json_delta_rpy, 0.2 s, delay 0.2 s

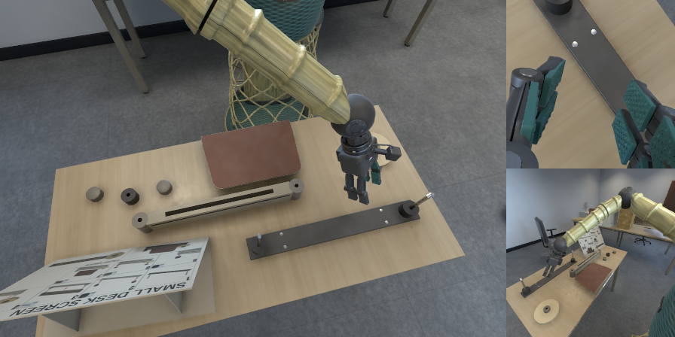R 788 143 871, 32 35 -88, 75 -67 1, 57. Base. Camera 1043 -154 1507, -46 2 -89, 7 100 -1

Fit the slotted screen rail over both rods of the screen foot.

{"arm": {"position": {"x": 3.2, "y": -48.2, "z": 4.0}, "rotation": {"roll": -0.9, "pitch": 1.4, "yaw": 6.4}}}
